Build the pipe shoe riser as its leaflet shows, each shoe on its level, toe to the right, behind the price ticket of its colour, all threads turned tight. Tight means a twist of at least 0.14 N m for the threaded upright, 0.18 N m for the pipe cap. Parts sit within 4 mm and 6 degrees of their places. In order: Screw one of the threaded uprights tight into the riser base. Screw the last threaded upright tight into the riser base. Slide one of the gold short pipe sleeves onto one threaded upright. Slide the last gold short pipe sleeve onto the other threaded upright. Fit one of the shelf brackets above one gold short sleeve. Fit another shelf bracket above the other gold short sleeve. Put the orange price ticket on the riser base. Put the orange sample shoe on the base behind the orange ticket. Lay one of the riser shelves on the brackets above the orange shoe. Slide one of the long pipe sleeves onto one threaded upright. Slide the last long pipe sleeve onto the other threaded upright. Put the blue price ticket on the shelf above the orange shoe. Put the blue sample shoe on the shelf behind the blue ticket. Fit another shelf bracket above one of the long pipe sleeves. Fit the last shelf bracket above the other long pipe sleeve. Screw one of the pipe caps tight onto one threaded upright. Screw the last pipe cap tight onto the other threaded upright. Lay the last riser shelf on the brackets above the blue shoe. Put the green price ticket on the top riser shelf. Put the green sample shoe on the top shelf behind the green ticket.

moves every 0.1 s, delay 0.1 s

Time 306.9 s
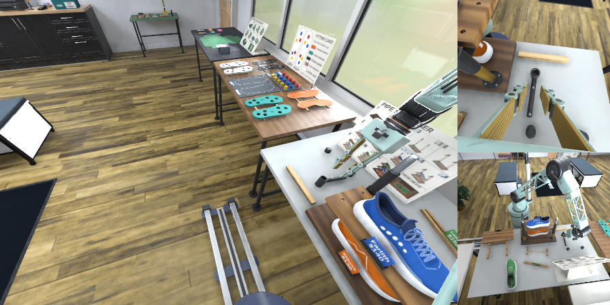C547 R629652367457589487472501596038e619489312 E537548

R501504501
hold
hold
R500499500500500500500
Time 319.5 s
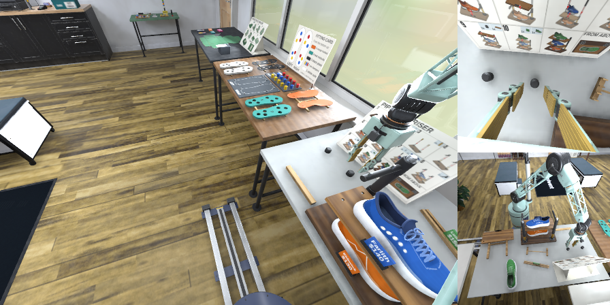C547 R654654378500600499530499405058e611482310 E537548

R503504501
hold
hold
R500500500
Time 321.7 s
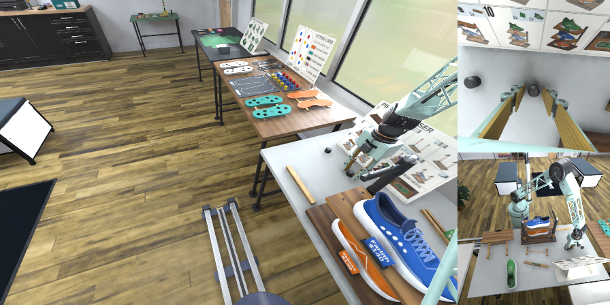C547 R655670377500600500530500405042e617492316 E537548

R500500500500500500464
hold
hold
hold
R500489500
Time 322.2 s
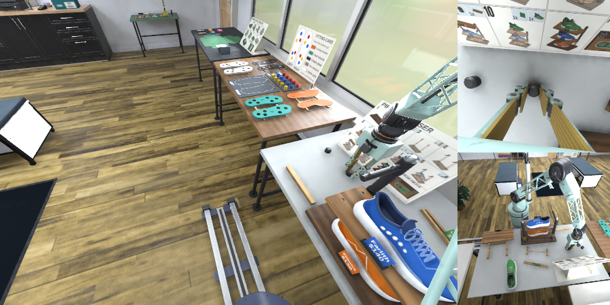C547 R655670377500600500530500405031e617492316 E537548

R500477499
R500466492
R501465483
R502464471
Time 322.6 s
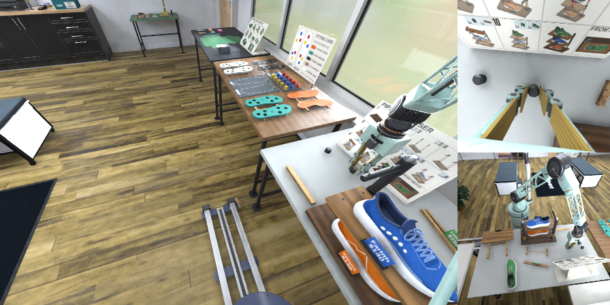C547 R655660375501600500530500405031e614486312 E537548

R504463463499501500500
R504464459
R503464458498502501500
R503464458498502501500
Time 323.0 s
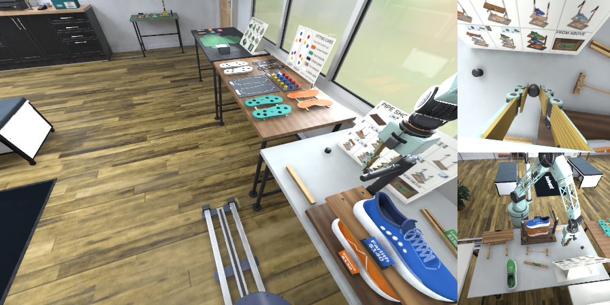C547 R657644360502600502529501404031e611472298 E537548

R503464458498502501500
R503465458
R502466458498502501500
R500467457498503501500
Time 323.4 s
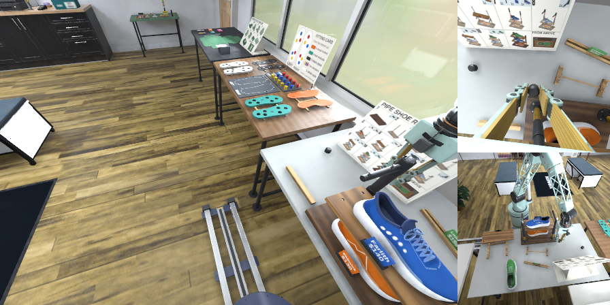C547 R658629343501600502527502404031e607459281 E537548

R499468455497503501500
R499469455497504500500
R497471454498505501500
R495471453498505501500
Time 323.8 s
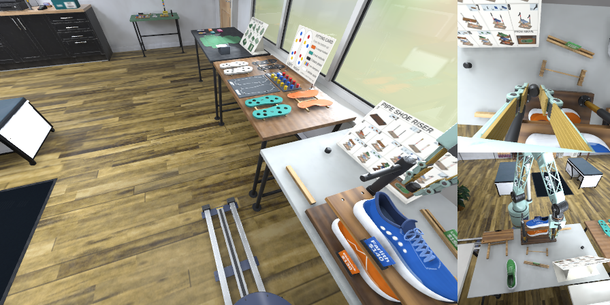C547 R658616324501600502522501402031e600449264 E537548

R495472453498505501500
R495471453497504500500
R494471453497504500500
R494470455498504501500
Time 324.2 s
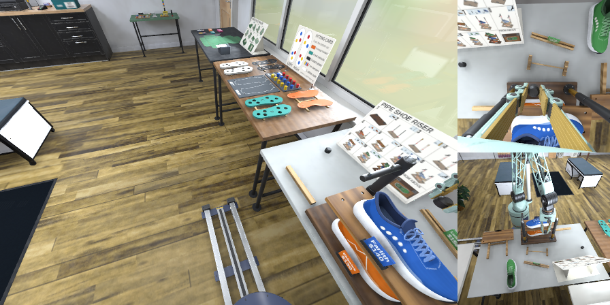C547 R655604304502600502515502401031e590441247 E537548

R494470454498504501500
R495470454497503501500
R494470454497503501500
R495470455497503501500
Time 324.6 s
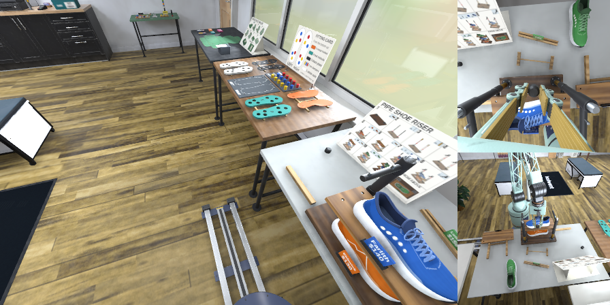C547 R653592285501600502510502401031e578435230 E537548

R495470455497503500500
R495472457497503500500
R495474460
R496479468497502501500
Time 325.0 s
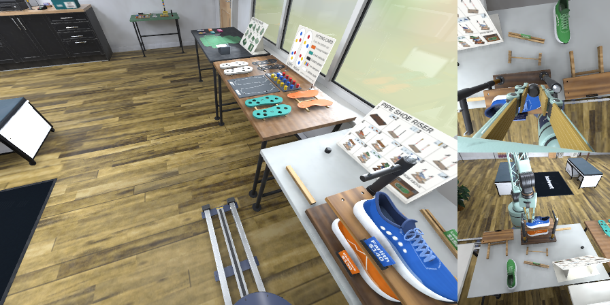C547 R651579267502600502506502400031e564432217 E537548

R498485477
R499490486
R500494491
R500498496
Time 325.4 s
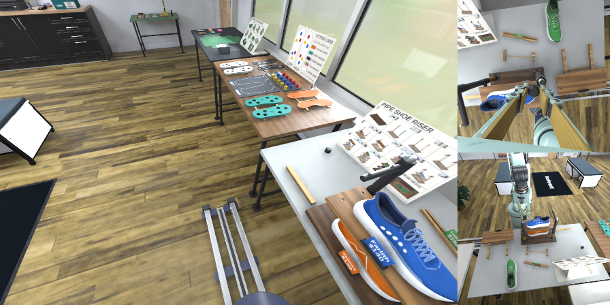C547 R649573258501600501505501400031e556431212 E537548

hold
hold
hold
hold
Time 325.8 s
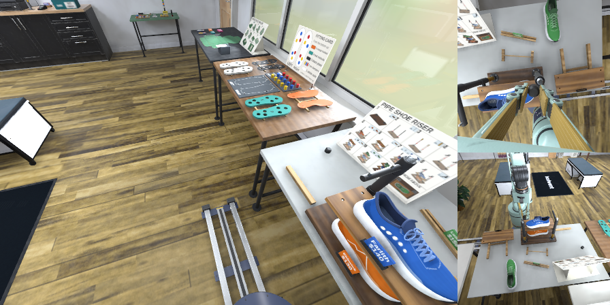C547 R649573257501600500505500400031e556431212 E537548

hold
hold
R500499500
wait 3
R506502495
R511505490501501500500
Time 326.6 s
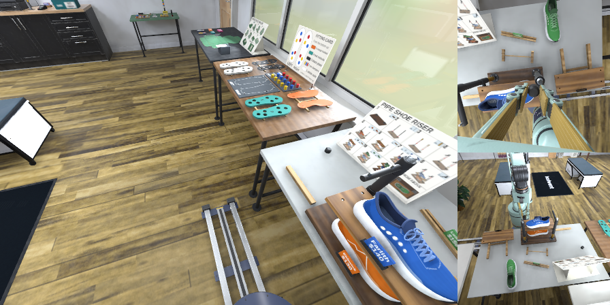C547 R649573257501600500505500400031e556431212 E537548

R513508489
R511509491
R507508495
R502507498
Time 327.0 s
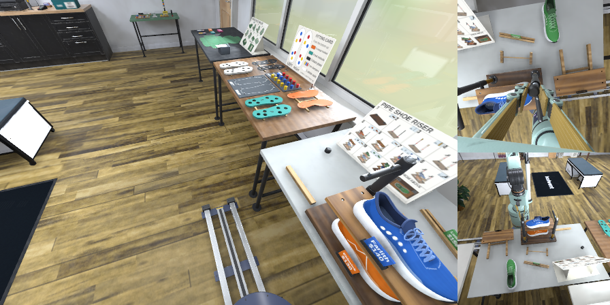C547 R654576254500600502504502400031e560431213 E537548

hold
hold
hold
hold
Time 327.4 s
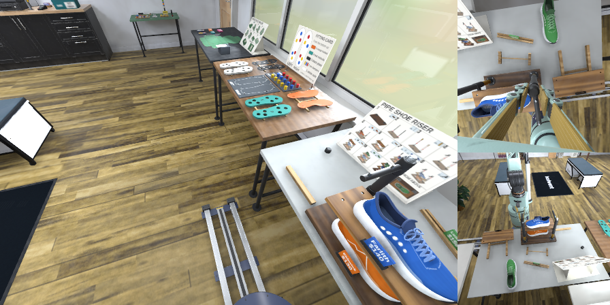C547 R655578253501600500504500400031e561431214 E537548

hold
R500501500
R500503501
R500504501
R500503499
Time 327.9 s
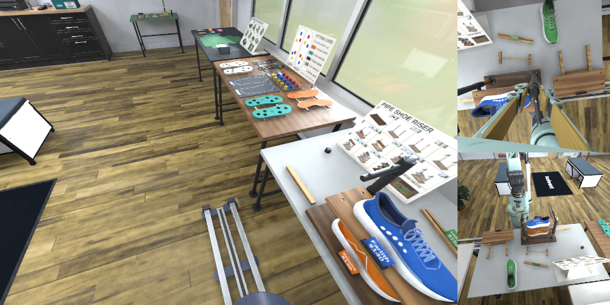C547 R655578253501600501504501400031e561432214 E537548

R500503499
R500504499
R500504500
R500503500
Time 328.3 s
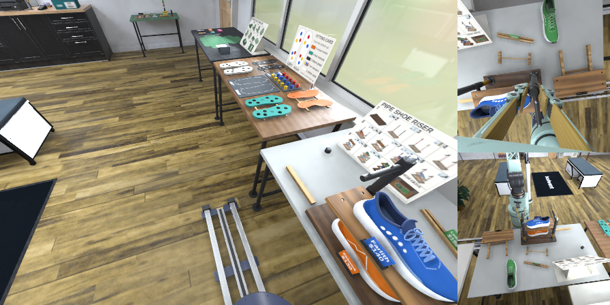C547 R655580253501600501504501400031e562432214 E537548

R500500500
hold
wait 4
R500500500500516500500
R500500500500533500500
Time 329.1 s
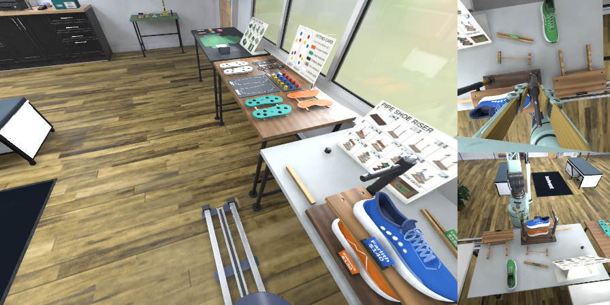C547 R655580253501600501504500400031e562432214 E537548

R500500500500541500500
R500500500501541500500
R500500500501541500500
R500500500501541500500
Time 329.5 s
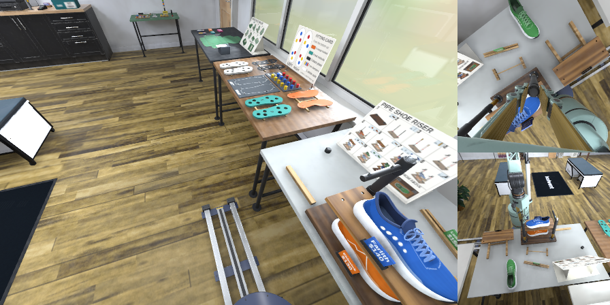C547 R655580253501600500452501412031e562432214 E537548

R500500500501540500500
R500500500501540500500
R500500500501541500500
R500500500501541500500
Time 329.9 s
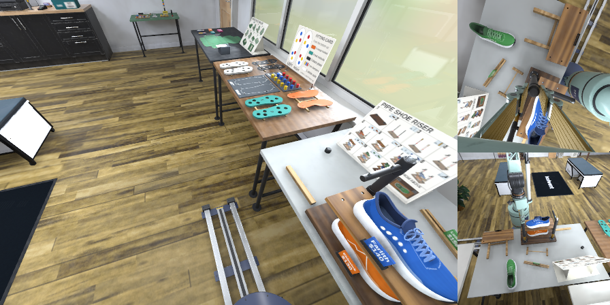C547 R655580253501600500411501454031e562432215 E537548

R500500500501541500500
R501500500501541500500
R501500500501541500500
R501500500501541500500
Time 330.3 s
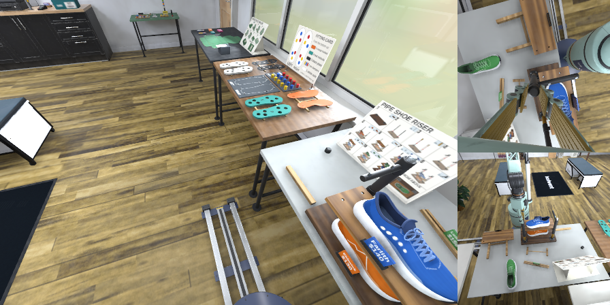C547 R655580253501600501401501513031e562432214 E537548

R500500500501541500500
R501500500501541501500
R501500500501540501500
R501500500501540501500
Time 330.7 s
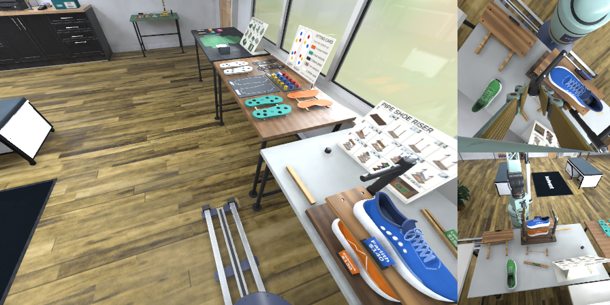C547 R655580253501600501426500568031e562432214 E537548

R501500500500540501500
R501500500501541501500
R501500500501541500500
R501500500501541500500
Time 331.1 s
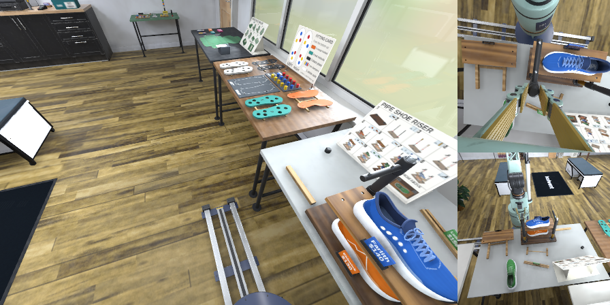C547 R655580253500600500477500597031e563432214 E537548

R501500500501541500500
R501500500501541500500
R501500500501541500500
R501500500501541500500
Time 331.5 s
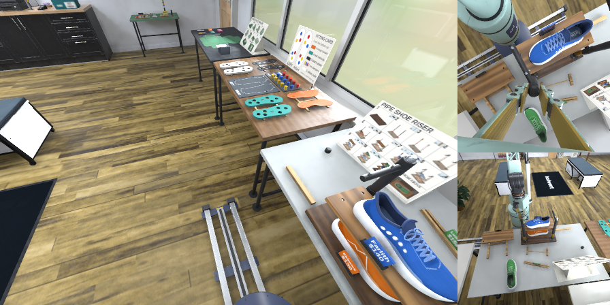C547 R655580253500600500537500593031e563432215 E537548

R501500499501541500500
R501500499501540500500
R501500499501540500500
R501500500500541500500
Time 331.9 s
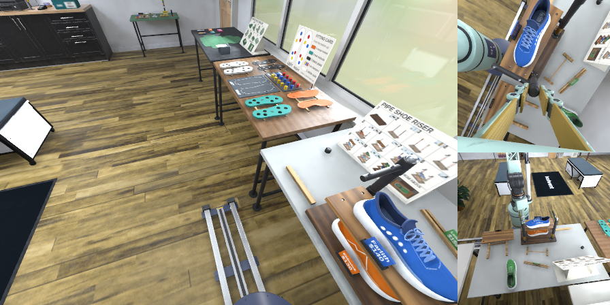C547 R655580253500600501583499555031e563432215 E537548

R500500500500541500500
R500500499500541500500
R500499499500541500500
R501499499500541500500
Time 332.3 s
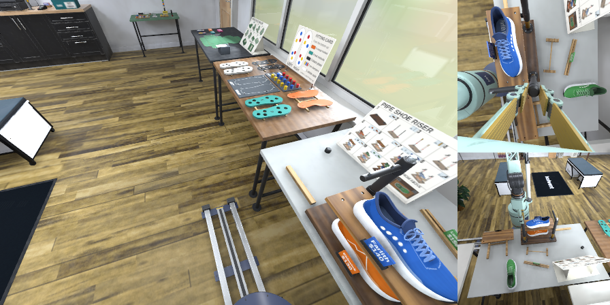C547 R655580253501600501600499498031e563432214 E537548

R500499499500540500500
R500499499500540501500
R500499500500541501500
R500499500501536501500
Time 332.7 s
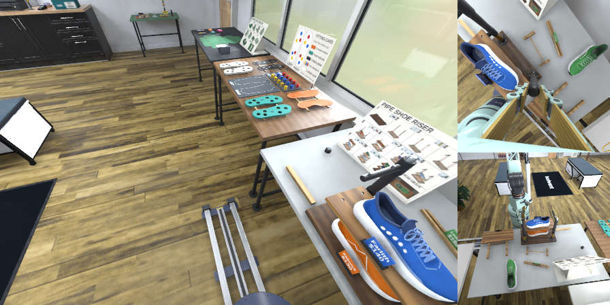C547 R655581253501600501581500442031e562432214 E537548

R500499499501521500500
hold
hold
R500500500
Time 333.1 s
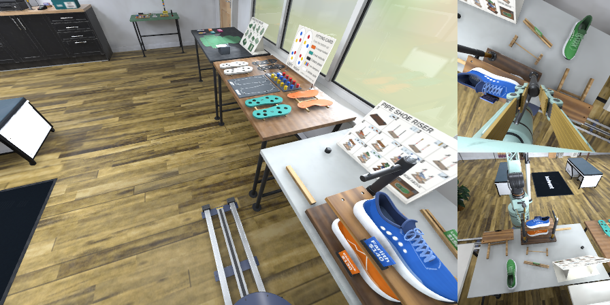C547 R655581253501600501557500418031e562432214 E537548

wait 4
R500500500500500500511
hold
hold
hold
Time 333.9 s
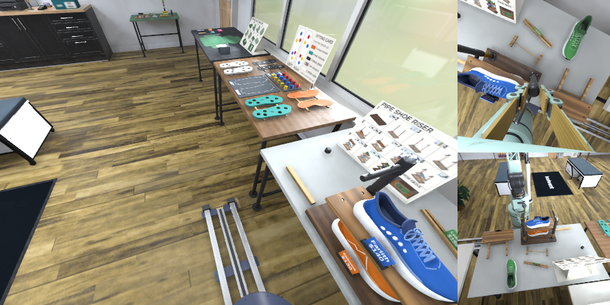C547 R655581253501600501557500418032e562432214 E537548

hold
hold
R500500500500491500500
R500500500500475501500
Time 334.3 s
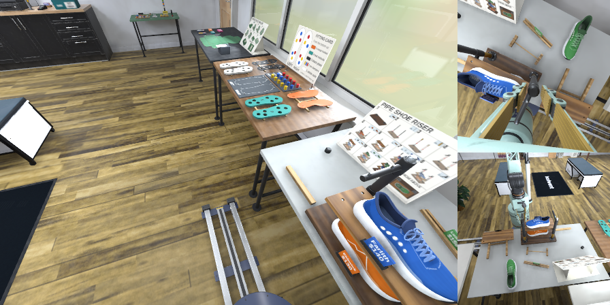C547 R655581253501600501558500419042e562432214 E537548

R500500500499462500500
R501500500499458500500
R500499500500458500500
R501500500500458500500
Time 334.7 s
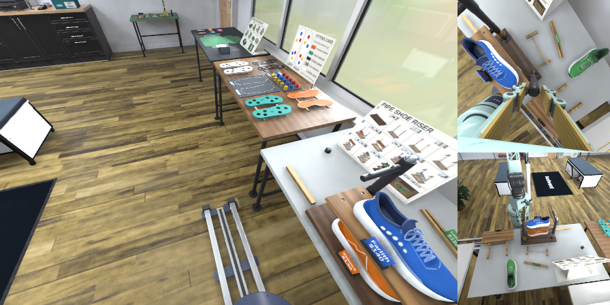C547 R655580253500600500592500460042e563432215 E537548

R499500499500458500500
R500500500500458500500
R500500500500458500500
R500500500500458499500
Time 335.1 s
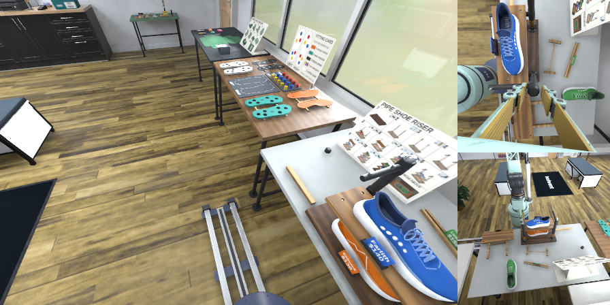C547 R655580253500600501598500521042e563432215 E537548

R500500500500458499500
R500500500500458500500
R500500500499458500500
R500500500499458500500
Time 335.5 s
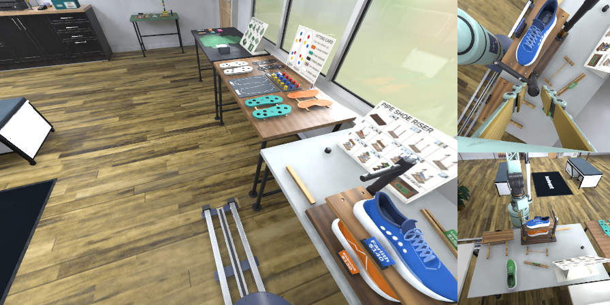C547 R655581253500600501567499574042e563432214 E537548

R500500500500458500500
R501500500500458500500
R500500500500458500500
R499500500500457499500
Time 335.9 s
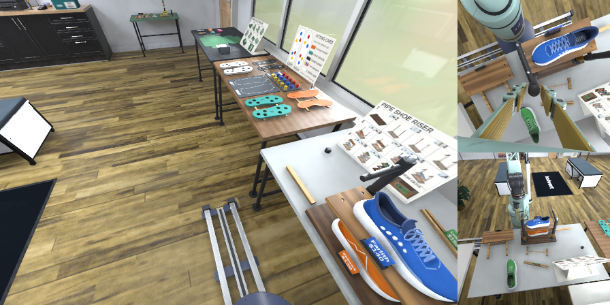C547 R655580253500600501511499599042e563432215 E537548

R500500500500457499500
R500499500500458500500
R501500500499458500500
R500501500499458500500
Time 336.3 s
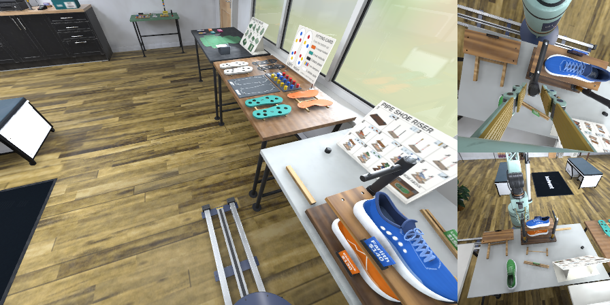C547 R655580253500600501450499587042e562432214 E537548

R499500500500458500500
R500500500500458500500
R500500500500458499500
R500500500500458499500
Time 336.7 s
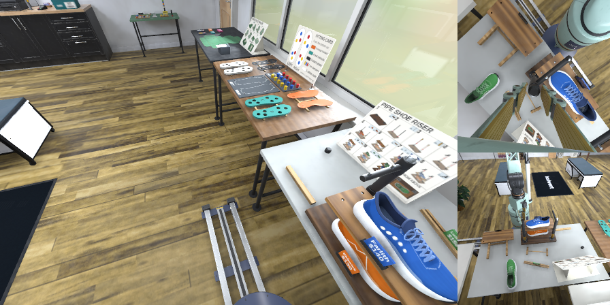C547 R655580253500600501409500541042e563432215 E537548

R500500500500458500500
R500500500500458500500
R500500500500458500500
R500500500500458499500
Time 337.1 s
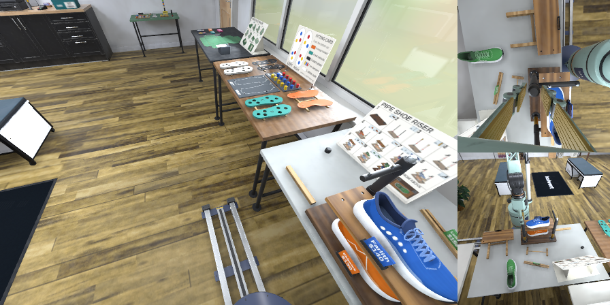C547 R655581253500600501402500480042e563432215 E537548

R501500500499458499500
R500500500499458500500
R500500500500458500500
R500500500500458500500
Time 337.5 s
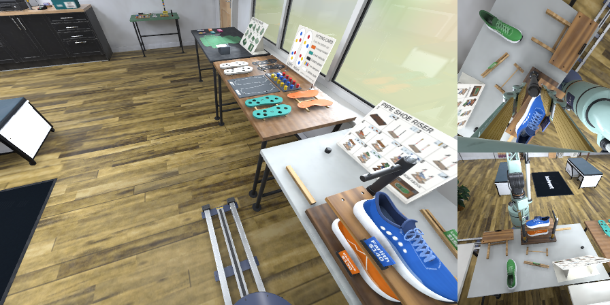C547 R655581253500600500432500427042e563432215 E537548

R499499500500458500500
R500500500500458500500
R500500499500458500500
R500500500500461499500
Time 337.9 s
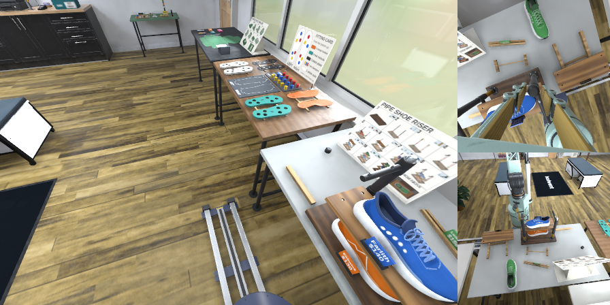C547 R655580253500600501487501401042e563432215 E537548

R500500500500475499500
R500500500500491500500
hold
R500500500500501500460
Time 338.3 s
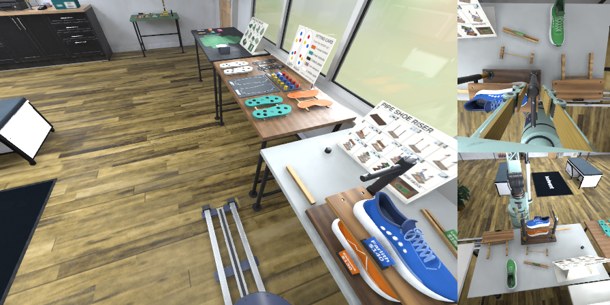C547 R655580253500600501518501402042e562432214 E537548

R500500500500500500460
R500500500500500500460
hold
hold
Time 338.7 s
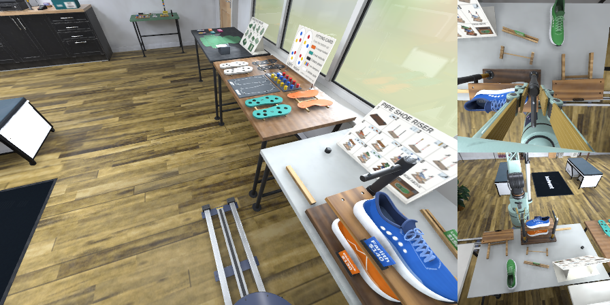C547 R655580253500600501518501402031e563432215 E537548

hold
R500500500500503500500
R500500500500517500500
R500500500500533500500
R500500500500541500500
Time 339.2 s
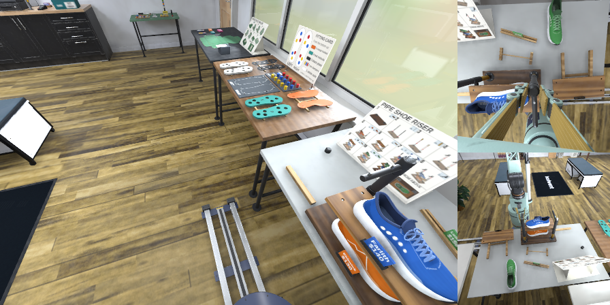C547 R655580253500600501508501400031e563432215 E537548

R500500500500543500500
R501500500500542500500
R501500500501542500500
R500500500501542500500
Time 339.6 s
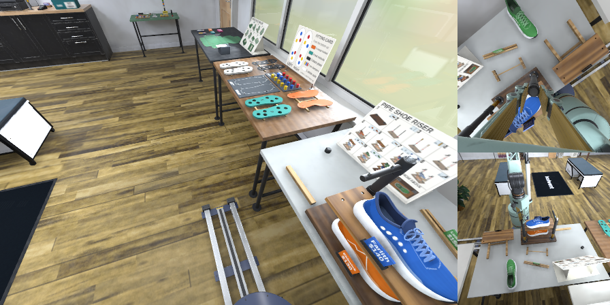C547 R655580253501600500449501414031e563432215 E537548

R500500500501543500500
R500500500501543500500
R501500500501542500500
R500500500501542500500
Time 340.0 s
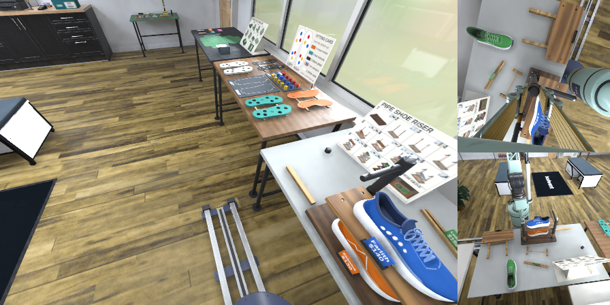C547 R655580253501600500408501461031e563432215 E537548

R501500500501542500500
R500500500501543500500
R501500500501542500500
R500500500501542500500
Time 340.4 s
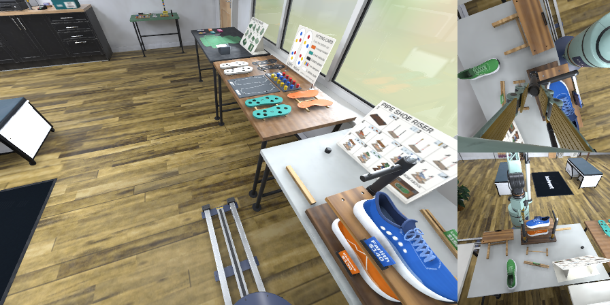C547 R655581253500600500402500522031e563432215 E537548

R500500500501542500500
R500500500501542500500
R501500500501542500500
R501500500501542500500
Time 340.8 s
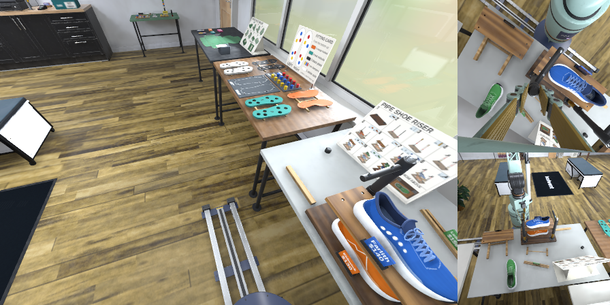C547 R655581253501600500434500575031e563432215 E537548

R500500500501542500500
R500500500501542500500
R500500500501542500500
R501500500501542500500
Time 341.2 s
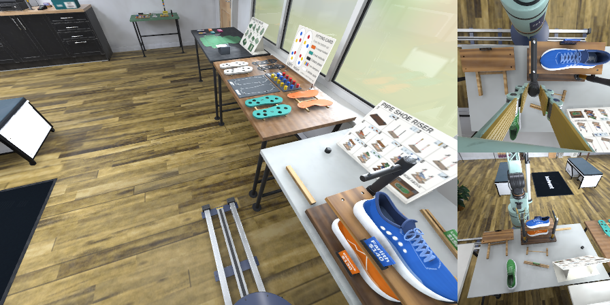C547 R655581253500600500490500599031e563432215 E537548

R501500500501543500500
R500500500501542500500
R500500500501542500500
R500500500501542500500
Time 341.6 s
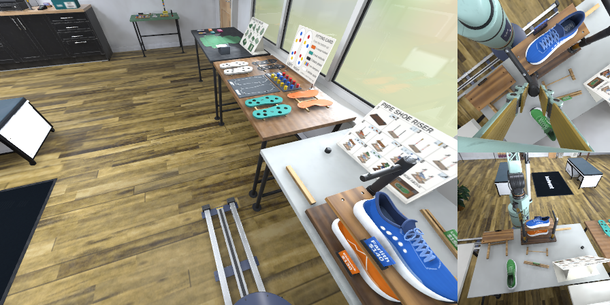C547 R655581253500600500550500587031e563432215 E537548

R501500500501543500500
R500500500501542499500
R500500500501542499500
R500500499501542499500
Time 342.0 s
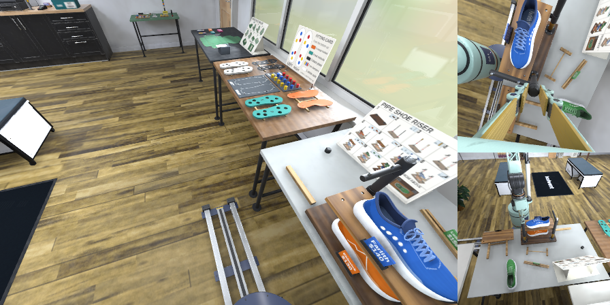C547 R655581253500600500591500541031e563432215 E537548

R501500499501543499500
R500500500501542499500
R500500500500542499500
R500500500500542500500
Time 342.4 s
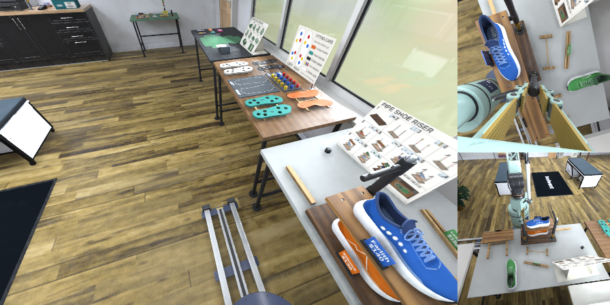C547 R655581253500600500598500479031e563432215 E537548

R501500500500543500500
R500500500500542500500
R500500500500532500500
R500500500500516500500
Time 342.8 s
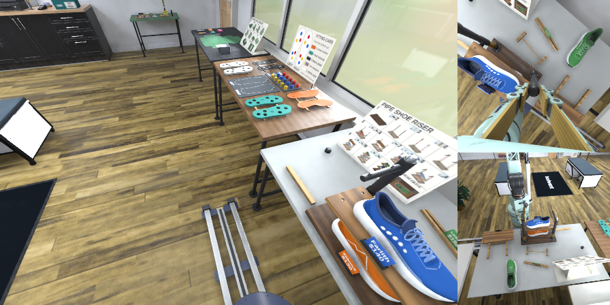C547 R655581253500600500567500426031e563432215 E537548

R500500500500504500500
hold
hold
R501500500500500500511
hold
